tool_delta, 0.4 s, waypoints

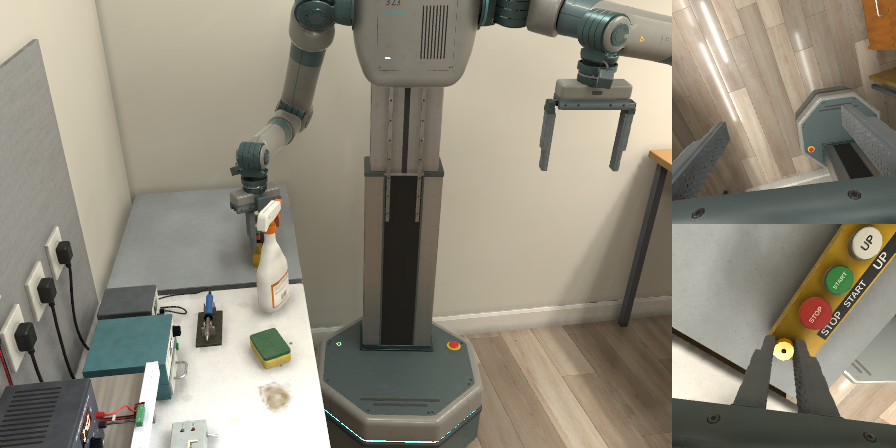R -222 882 1514, -1 100 -3, 84 2 55, 22. L 479 505 1175, 0 100 0, -100 0 4, 128. Base. Camera 948, -1 48 88, 100 1 0

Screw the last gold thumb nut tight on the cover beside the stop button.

R499501501501500534493 L500499500500500500500 B500500500
